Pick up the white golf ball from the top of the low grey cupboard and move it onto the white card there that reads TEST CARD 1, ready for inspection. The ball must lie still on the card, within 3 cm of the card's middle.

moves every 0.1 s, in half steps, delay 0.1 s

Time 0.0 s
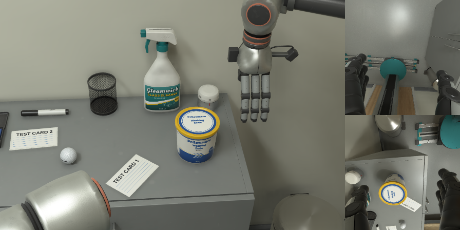C542 R548686478500600500509500400126t500425645i523574647m500574647r477574647e629633462 L474670333500600500491500600126t500576645i523426647m500426647r477426647e511638264

hold
R487502499t500506500i500494500m500494500r500494500
R466506499502500501500t500511500i500489500m500489500r500489500
R442510497502500504500t500511500i500489500m500489500r500489500
R421512496502500504500t500509499i500490499m500490499r500490499
R411514498503500502500t500507499i500489499m500489499r500489499
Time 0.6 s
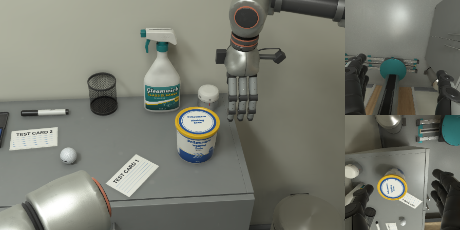C542 R538688477498600501509501400109t500435646i523562647m500562647r477562647e623633464 L474670333500600500491500600126t500576645i523426647m500426647r477426647e511638264

R405516496502500504500t500506500i500489500m500489500r500489500e415528532
R403518497504500505500t500506500i500495500m500495500r500495500e414538529
R403520497504500505500t500507500i500495500m500495500r500495500
R404520495504500505500t500508500
R404520495504500505500t500501500
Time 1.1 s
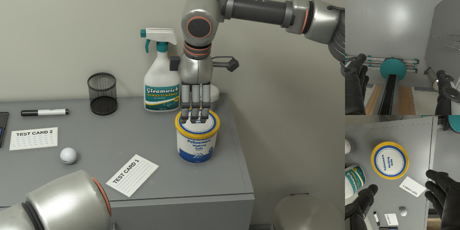C542 R512693477496600503509504400088t500444645i523550646m500550646r477550646e599641472 L474670334500600500491500600126t500576645i523426647m500426647r477426647e511638264

R404520495504500505500t500509500i500492500m500492500r500492500
R404522495506500506500t500503499i500499500m500499500r500499500
R404524495506500506500t500505500i500498500m500498500r500498500
R404524495504500505500t500501499i500503500m500503500r500503500
R404526495504500505500
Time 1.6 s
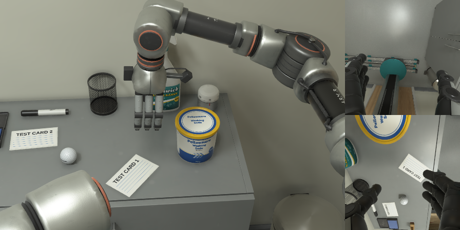C542 R485699475492600506509507401078t500450645i523546646m500546646r477546646e573659474 L474670334500600500491500600126t500576645i523426647m500426647r477426647e511638264

R404528495506500506500
R405528496e414528465
R405528496507500504500t500499500e417522459
R407532497506500506500e421518457
R408536496506500506500
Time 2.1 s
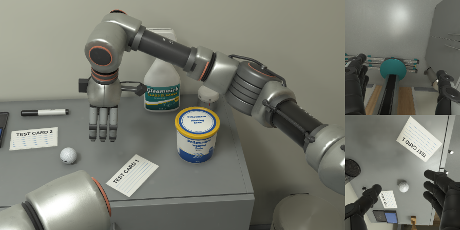C542 R459707474489599509508509401080t500450644i523548646m500548646r477548646e547672464 L474670333500600500491500600126t500576645i523426647m500426647r477426647e511638264

R415538500
R426540501
R446538501
R467532502
R484520504
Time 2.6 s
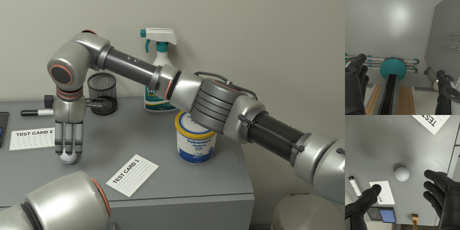C542 R439718474488599510508511401080t500450645i523548646m500548646r477548646e528673451 L474671333500600500491500600126t500576645i523426647m500426647r477426647e511638264

R495508504
hold
hold
hold
R499502502t500501500i500499500m500499500r500499500
R498516503t500507500i500494500m500494500r500494500
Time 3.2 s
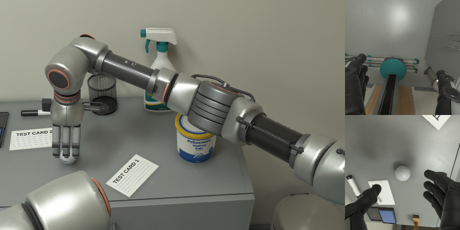C542 R438720474487599511508512401080t500450645i523548646m500548646r477548646e526673449 L474670333500600500491500600126t500576645i523426647m500426647r477426647e511638264

R495534504t500512500i500488500m500488500r500488500
R494548506i500488500m500488500r500488500
R493554508t500508500i500488500m500488500r500488500
R494546506t500510500i500488500m500488500r500488500
R495536504502498501500t500511500i500488500m500488500r500488500
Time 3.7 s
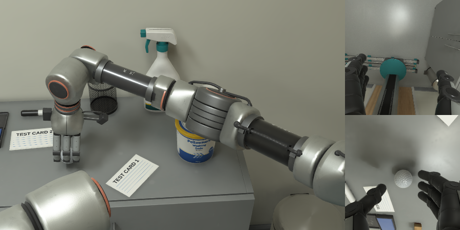C542 R437730475487599511508512401057t500461645i523536646m500536646r477536646e524676447 L474670333500600500491500600126t500576645i523426647m500426647r477426647e511638264

R496524502t500512500i500495500m500495500r500495500
R499516502t500506500i500495500m500495500r500495500
Rt500501500i500499500m500499500r500499500
Rt500505499i500497499m500495499r500497499
Rt500511497i500495499m500492498r500495499
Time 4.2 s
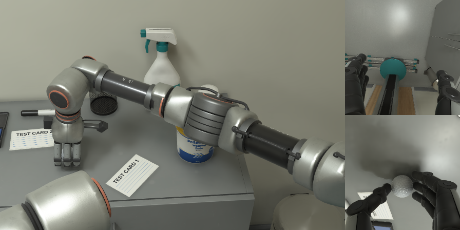C542 R436736476487599511509512401039t500470645i523525646m500527647r477525647e524678446 L474670333500600500491500600126t500576645i523426647m500426647r477426647e511638264

Rt500515495i500493498m500490497r500493498
Rt500513496
Rt500513497i500495499m500486497r500495499
Rt500512497i500496499m500483496
Ri500496499m500482496r500497499
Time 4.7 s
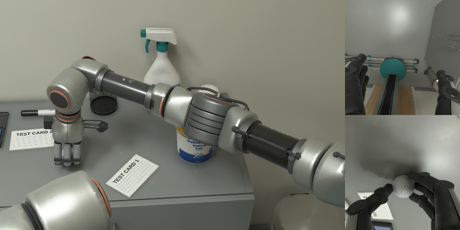C542 R436736476487598511509512401037t500474644i523519645m500529647r477518645e524678446 L474670333500600500491500600126t500576645i523426647m500426647r477426647e511638264

Rr500497500
Ri500498500m500483496r500498500
R500500500t500511497m500484496r500499500
R504488498t500510498i500499500m500486497
R509472496t500509498m500487497
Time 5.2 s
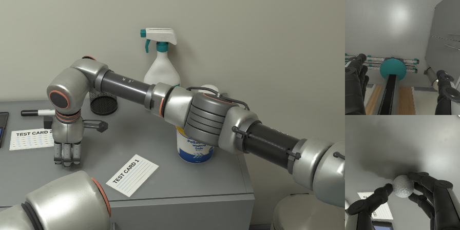C542 R436736476487599511509512401037t500474644i523517645m500528647r477517645e524678446 L474670333500600500491500600126t500576645i523426647m500426647r477426647e511638264

R524456491m500486497r500501500
R543450485t500508498i500500501m500487497
R565454480
R580462477t500507498
R590476476i500500499
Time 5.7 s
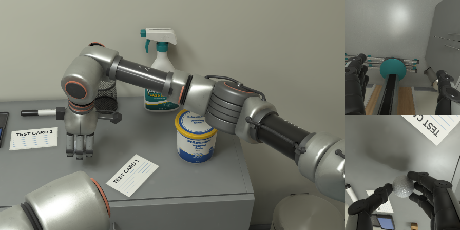C542 R448724472486598512509514401037t500473644i523518646m500528647r477518645e535678456 L474670333500600500491500600126t500576645i523426647m500426647r477426647e511638264

R593488475497502498500m500488497
R593500475m500487497
R592510477
R577522482
R558530487
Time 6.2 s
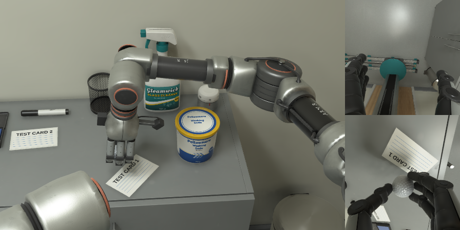C542 R473723466487598512508514401037t500473644i523518645m500528647r477518645e560672470 L474670333500600500491500600126t500576645i523426647m500426647r477426647e511638264

R534532494t500509498i500499500m500486497r500499500
R514528499
R504516500
hold
R500500500
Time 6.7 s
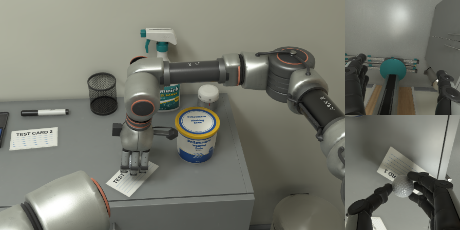C542 R479730464487599511508512401037t500473645i523518645m500528647r477518645e568667472 L474671334500600500491500600126t500576645i523426647m500426647r477426647e511638264

Rt500508498m500487497
R500502500t500507498i500501500m500488497
R498510499m500487497
R498518499
R498520499499500502500
R500516500
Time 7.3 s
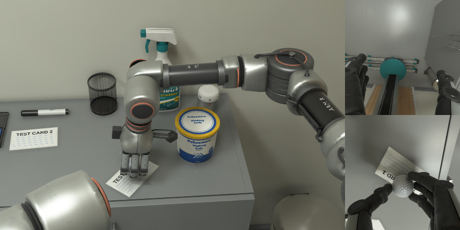C542 R479733464487599511508512401037t500473645i523518645m500528647r477518645e568668472 L474670333500600500491500600126t500576645i523426647m500426647r477426647e511638264

R500512500
R501508498
R501506498
hold
hold
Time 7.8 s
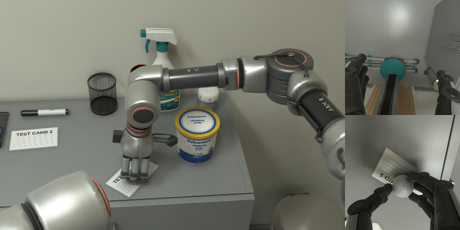C542 R479735464487599511508512401037t500473645i523519645m500528647r477518645e568669472 L474670333500600500491500600126t500576645i523426647m500426647r477426647e511638264

Rt500506499i500499500m500490498
Rt500502500i500499500m500497500
Rt500499500i500501500m500501500r500501500
Rt500499500i500502500m500501500r500502500
R500500500t500498500i500503500m500502500r500503500
R500496500t500498500i500503500m500502500r500503500
R500488500t500494500i500508501m500505500r500508501
R503476499t500489500i500515501m500510499r500516501
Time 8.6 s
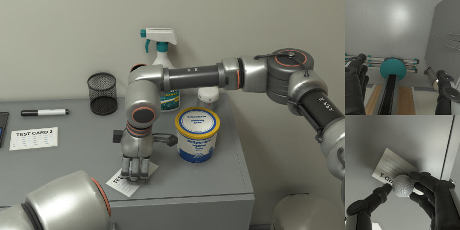C542 R479735464487599511508512401042t500470645i523521645m500530648r477520645e568669472 L474670333500600500491500600126t500576645i523426647m500426647r477426647e511638264

R506462497t500484500i500520501m500514499r500521501
R508446493t500483500i500521500m500515499r500521500
R509430492t500488500i500514500m500510500r500514500
R509420492i500508500m500505500r500508500
R509424492
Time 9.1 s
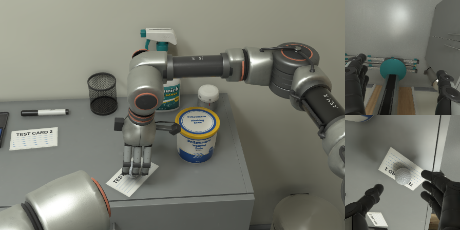C542 R481722463486598511508512401076t500453645i523545646m500547647r477545646e570664473 L474670333500600500491500600126t500576645i523426647m500426647r477426647e511638264

R510432494t500499500
R507446495
R505462496
R502480497
hold
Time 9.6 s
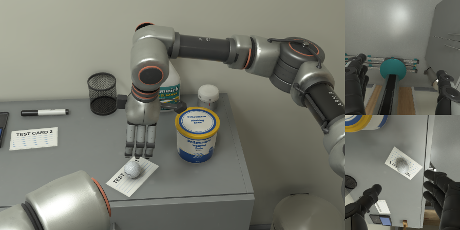C542 R483705461486598511508512401080t500451645i523548646m500548647r477548647e571662473 L474670333500600500491500600126t500576645i523426647m500426647r477426647e511638264

hold
hold
hold
hold
hold
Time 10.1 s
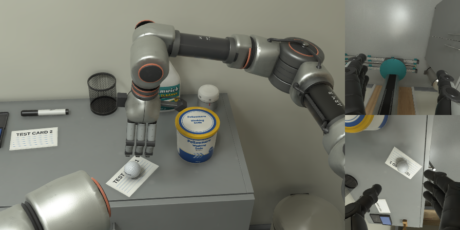C542 R483705461487599511508512401080t500450645i523548646m500548647r477548647e571662473 L474670333500600500491500600126t500576645i523426647m500426647r477426647e511638264

hold
hold
hold
hold
hold
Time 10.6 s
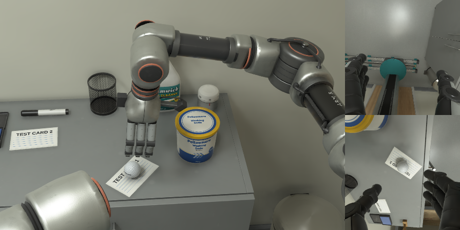C542 R483705461487599511508512401080t500450645i523548646m500548647r477548647e571662473 L474670333500600500491500600126t500576645i523426647m500426647r477426647e511638264

done
